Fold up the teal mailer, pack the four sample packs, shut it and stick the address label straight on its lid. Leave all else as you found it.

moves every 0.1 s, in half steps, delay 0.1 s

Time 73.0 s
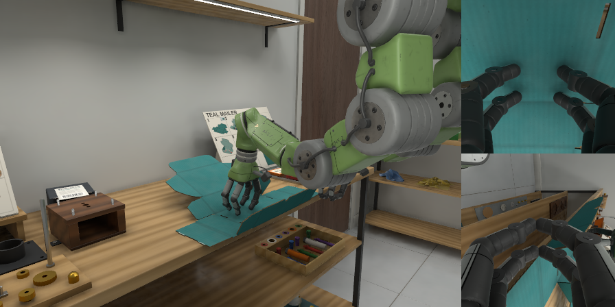C511 R578586503442550436462414467000t519491645i518505646m482507645r482494646e624533470 L505585482489599512430501429040t518528646i518472646m482472647r482528647e546534407

R485514448
R462502464500500498500
R452488493509498494500 Lt500501501
R449478523516498491500
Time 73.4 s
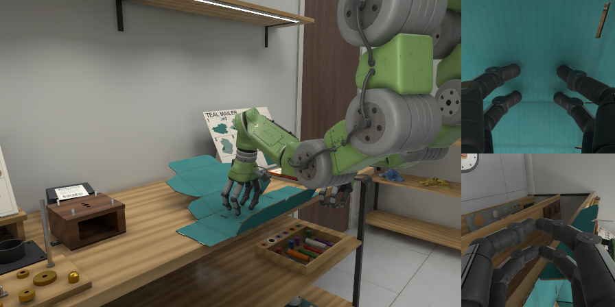C511 R572586496443550435462414467000t519491645i518505646m482507645r482494646e624536465 L505585482489599512430501429040t519528646i518472646m482472647r482528647e546534407

R441478540521500488500 Li500498502
R435482543523500484500m500497499
R426482535530500483500i500497499
R417484521532500482500t500502499
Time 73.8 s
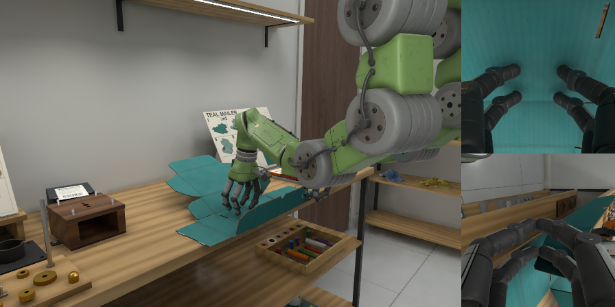C511 R559583505450566444453425453000t519491645i518505646m482507645r482494646e620536469 L505585482489599511430500429040t518528647i518472646m482472647r482528647e546534407

R412486503531500477500
R417492486529502477500
R433498469527502477500
R451504456527500477500r500503499
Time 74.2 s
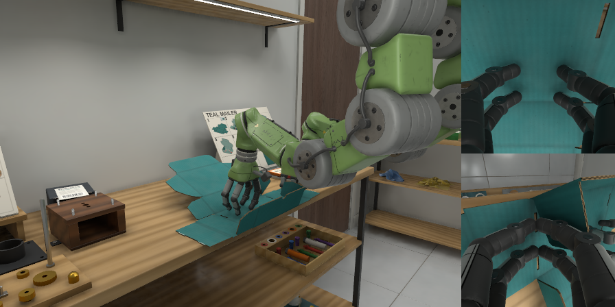C511 R543582504463584460442446439000t519491645i518504646m482507645r482493646e613536469 L505585482489599511430501429040t518528647i518472647m482472647r482528647e546534407

R471508448527500477500
R489510449527502477500
R507512454525500476500
R515510466520500481500
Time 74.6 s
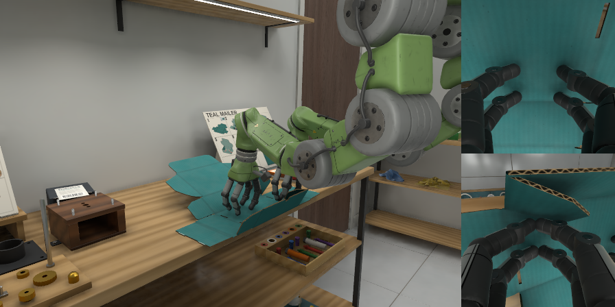C511 R540584494479595478435469431000t519491645i518504646m482507646r482493646e613537462 L505585482489599512430501429040t518528647i518472647m482472647r482528647e546534407

R512506482510500490500
R500506500503500496500t500512495i500485492m500484492r500517491 L500516492t500496501i500504501m500505500r500496500
R480504521504500503500t500524487i500469479m500468479r500533478 L494502491500496502500t500495500i500505500r500495500
R459500533509500504500t500524486i500469478m500468478r500533477 L484488479503496496500t500494500i500506500m500505500r500495500
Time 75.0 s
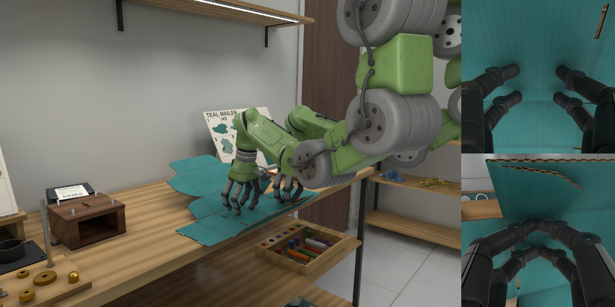C511 R539585494482597484434476429000t518493645i518503645m482505645r482495645e613537461 L505585482489599511430501428037t518525647i518471647m482475647r482525647e546534407

R442494528519500497500t500510493i500484489m500483489r500517489 L464476456509498485500t500493499i500507499m500505500r500495500
R434492516528502493500t500492500i500508500m500506500r500493500 L447474435517500475500t500494500i500506500m500505500r500495500
R433492510536504491500t500483502i500520502m500518502r500481502 L440486419521502467500t500495500i500506500m500505500r500495500
R442496507534504492500 L437494415523504466500t500495500i500505500m500505500r500495500
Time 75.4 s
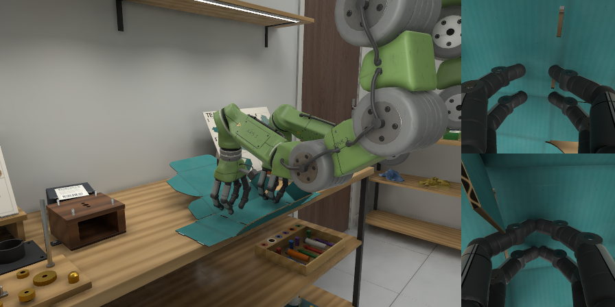C511 R525584500487599505432495427015t518482646i518514645m482514646r482486646e602536464 L494580468509597523433523430020t518517647i518481647m482481647r482519647e542533399

R467506504521502496500 L430498419529506465500t500495500i500506500m500505500r500495500
R491516502t500497500 L426500429533504466500t500495500i500506500m500505500r500495500
R504520501 L420500440536500470500t500495500i500506500m500506500r500495500
R504522501 L417502464535490474500t500495500i500506500m500506500r500495500
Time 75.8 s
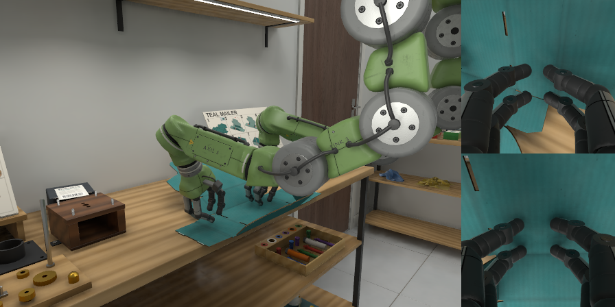C511 R522585501488599511431500427028t518477646i518522646m482523647r482477647e599535463 L480580455530585543439552440009t518511647i518486647m482486647r482514647e530531394

R504524501t500500501i500502501 L419508509524474480500t500495500i500506500m500506500r500495500
Rt500498501r500501500 L424512547511462484500t500495500i500506500m500506500r500495500
Rt500502500i500497500m500494498r500506498 L428514566505456487500t500496500i500506500m500506500r500495500
Rt500506499i500492499m500489497r500511497 L439512566502460488500r500495500
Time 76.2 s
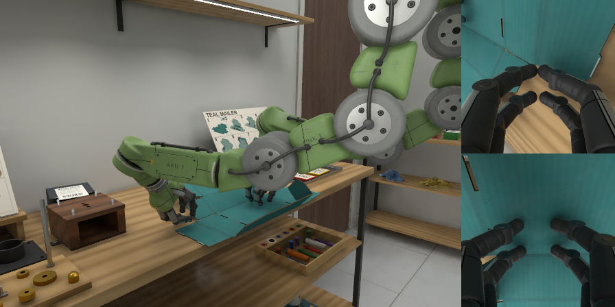C511 R522585500489599511431501427029t519477646i518521645m482522646r482478646e598535464 L463582462529574561462567436000t518506647i518492647m482493647r482508647e517529396

Rt500509498i500488497m500486495r500514495 L455510553502470490500t500489495i500516492m500515493r500486493
R504524501m500490497r500510497 L473506536503478494500t500490495i500514493m500513493r500488494
Rt500506499i500494499m500498499r500502499 Lt500496498i500506497m500505497r500496498
Rt499496503i500511504m500513504r500487504 L499500506i500506497r500495498
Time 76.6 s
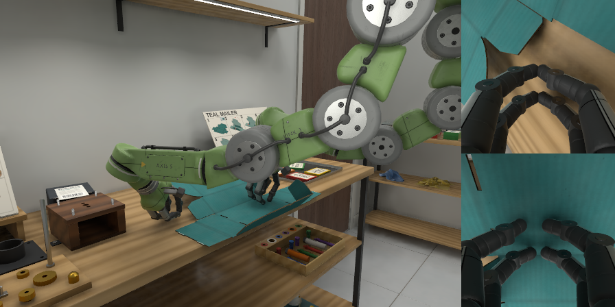C511 R522585501490599512431502427014t519481644i518511643m482510643r482490643e598535464 L457583469523571566477570432000t518505647i518493647m482495647r482507646e512527399

Ri500512504 L502500502r500495498
Rt499495504i500512504
Rt499495504i500512504 Li500506497
Ri500513503 Lt500497498r500496498
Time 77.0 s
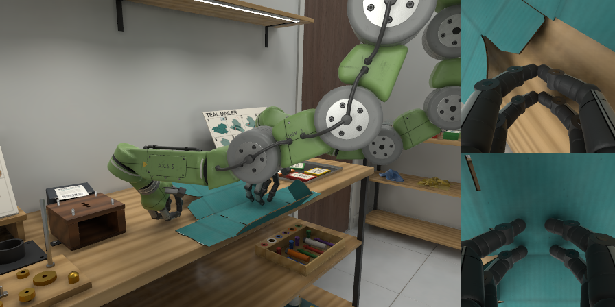C511 R522585501490599512431502427022t519479645i518516645m482523646r482477646e598535464 L457583469523572566477570432000t518505647i518493647m482494647r482507646e513527399

Rt499495503i500513503 L499502506
Rt499495503i500513503
Ri500512503 Li500505498
Rt499494503i500512503
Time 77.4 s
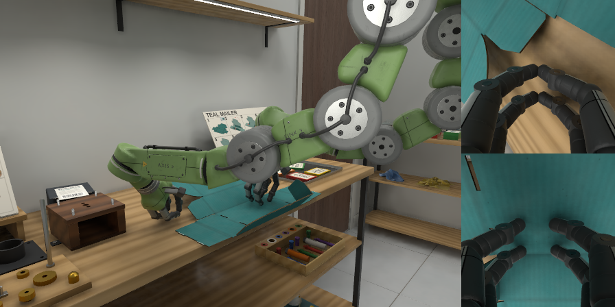C511 R522585501490599512431502427028t519478647i518522646m482523646r482477646e598535464 L456583470522572566476570432000t518506646i518493647m482495646r482507646e512527399

Ri500512503 Lm500504498
hold
Ri500511503 L506502513496496501500t500497498
Rt499494502 L515506529489488502500r500496498
Rt499493502 L522508543485482503500
Ri500512504 L525508552483478505500t500497499
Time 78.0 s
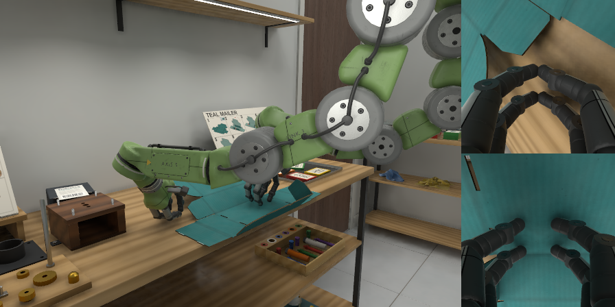C511 R522585501490599512431502428028t519478647i518522646m482523646r482477646e598535464 L458584473518575564480566428000t518506646i518493647m482494646r482507646e517529401

L521502537i500504498
L514492511500502500500
L507484493509512498500
L504482489511516498500t500498498
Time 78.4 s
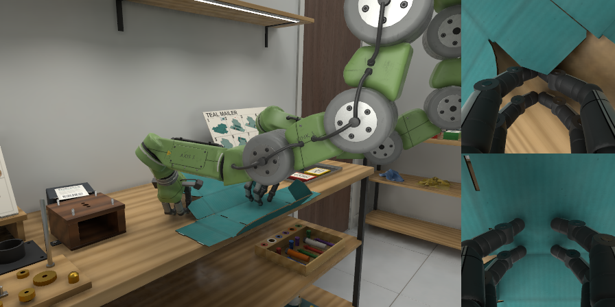C511 R522585501489599511431501427028t519478646i518522646m482523646r482477646e598535464 L462583479514578561483562424000t518506646i518493647m482494646r482507646e520529402

Rt499493502i500513504 L513474484509522498500t500492496i500513494m500512494r500488495
L526456483504532499500t500480488i500529482m500528482r500472483
Ri500514504 L545460488498536500500t500470479i500541467m500541467r500460468
L564482496493536503500t500469478i500543465m500542465r500458466
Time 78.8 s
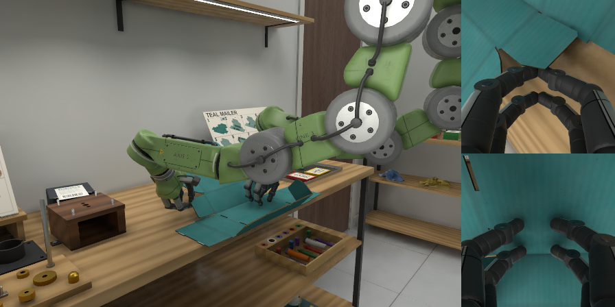C511 R522585501489599511431501427028t519477646i518521646m482523646r482477646e598535464 L466576475525575561470566431000t518505645i518495646m482496645r482505645e519527401

Ri500515504 L583500502489534504500r500459467
Rt498493502 L595504506487532506500m500541466
Ri500516504 L591506515484528509500t501473482i500539470m500537471r500462472
L576510527479522514500t501479487i500532479m500530479r500470480
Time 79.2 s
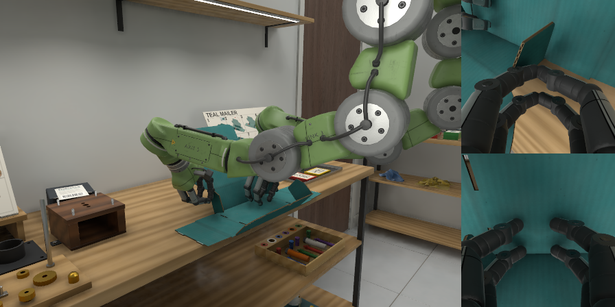C511 R522585501489599511431501428029t518476647i518521646m482523646r482477646e598535464 L484575474535581548451559436000t518504645i518495645m482496645r482505645e527528402

Rt499494502i500517504 L556518535474516519500t500485491i500523486m500521486r500478487
L542528537471510523500t500492496i500514493m500512493r500488493
Ri500517504 L524534533471506523500t500499499i500503498m500502498r500498498
Ri500518504 L507536528473502523500t500501499i500501499m500500499r500500499
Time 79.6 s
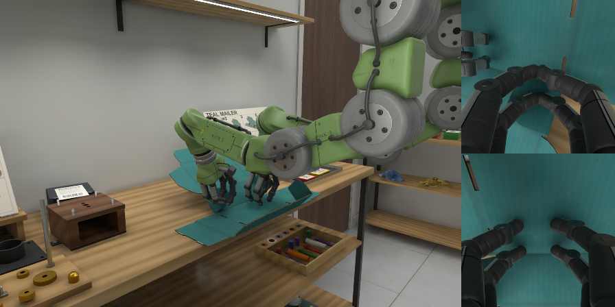C511 R522585501489599511431500428029t518477646i518522646m482523646r482477646e598535464 L495580480526592528437538432000t518505645i518494646m482496645r482506645e532528408

L496526520482500517500
L497512507492500509500
Rt500494502i500518504 L507494487505500497500
R504526499 L522472461515500485500
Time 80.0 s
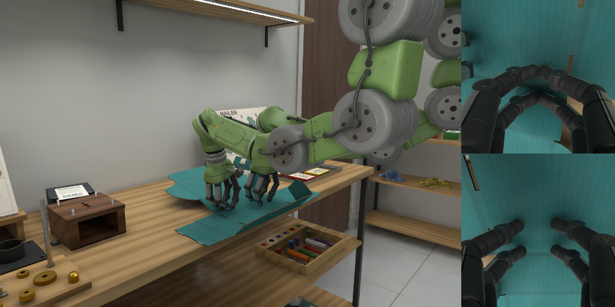C511 R522585501489599511431500428029t518477646i518522646m482523646r482477646e598535464 L495584483516597518434525429000t518507645i518493646m482494645r482507644e533528411

Ri500519504 L515466442523500476500
L495480432527500475500t500498500
L476506424528500473500t500504502i500498502m500497502r500504502
Rt501494502 L465528416525502474500t500503501
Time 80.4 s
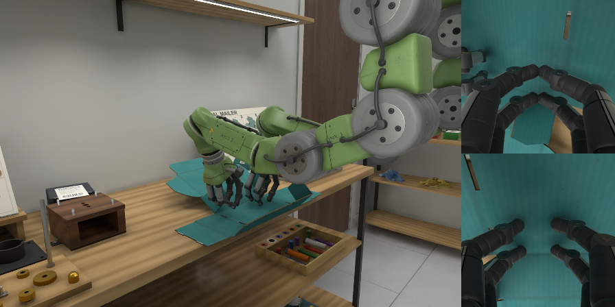C511 R522585501489599511431500427029t518477646i518522646m482523646r482477646e598535464 L497578470530589534439546435000t518507645i518493646m482494645r482508645e535530398

L467526408525502476500i500499501r500503501
L474510401525500476500t500499500i500501500m500500501r500500501
Ri500519504 L490500413520500479500t500499500m500502500r500498500
L505500430513500484500i500502500m500503500
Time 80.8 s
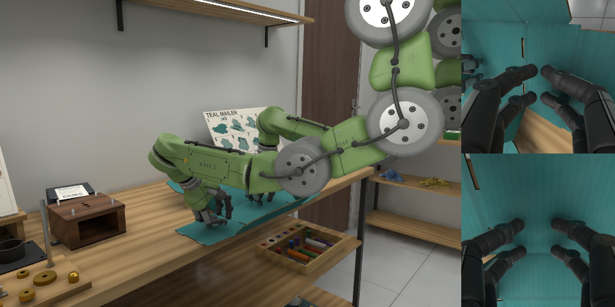C511 R522585501489599511432500427029t518477646i518522646m482523646r482477646e598535464 L491582449546573551450569447001t518509646i518492647m482492647r482510647e533531390

Rt500495502 L515504444511500486500t500498501i500502500r500496500
Ri500520504 L518504447509502485500m500502500
L526508448509502485500t500497500i500502499r500496500
L541512447509500483500t500494496i500513494m500511495r500490495
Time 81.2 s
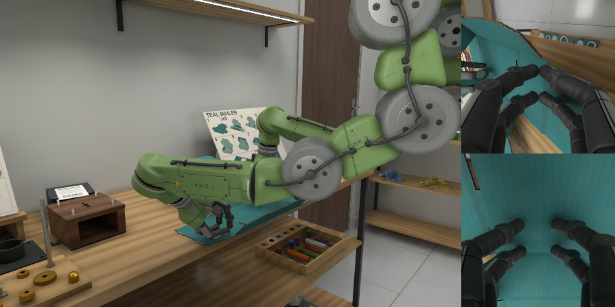C511 R522585501489599511432500427029t518478646i518523646m482523646r482477646e598535464 L494582438552565555456576452000t518508647i518493647m482493647r482508647e536530385

L549514446509500483500t500481489i500530482m500529482r500472483
L551514447509500483500t500479487i500532479m500532479r500470480
Re509512496 L550526461509500483500t500487492i500522487m500522487r500480488e516490489
L549544479509500483500t500494497i500511494m500511494r500490495e507502493
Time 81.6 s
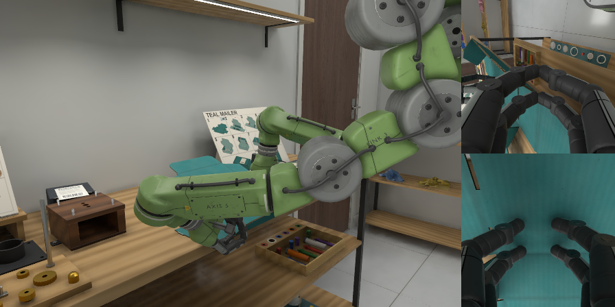C511 R522585501489599511431500427029t518478647i518523646m482523646r482477646e598535464 L505584427558554561466584458000t518506645i518496646m482496646r482505646e541529381

L544540506509502487500t500500499i500503499m500503499r500499499e510510500
Ri500520505 L541522532t500500499i500502499m500502499
L525492541498500502500m500502498
Rt501495502 L503462537492500509500
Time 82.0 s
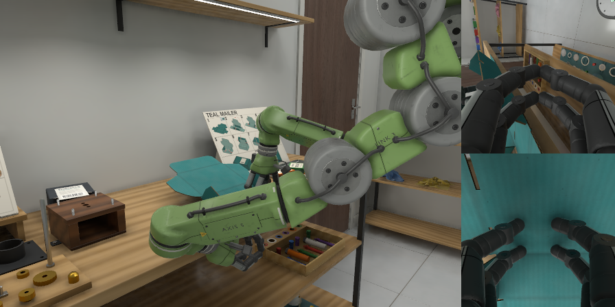C511 R522585501489599511431500427029t518477647i518522647m482523646r482477646e598536464 L514590430562548562471588462000t518509645i518495646m482495646r482508646e546531381

Ri500521504 L474454542487500516500
L450468560484502521500
Ri500521504 L446474571483502525500m500503499
L457468577480500529500
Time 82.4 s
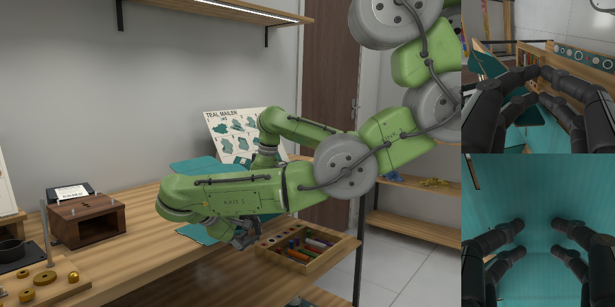C511 R522585501488599511432500427029t518478647i518523647m482523646r482477646e598536464 L507583440556561556460580454000t518509645i518495646m482494645r482507646e544529384

L481468578478498530500
Rt500495501i500522504 L501472580476498528500
L518486575475500526500
L528498568475500524500
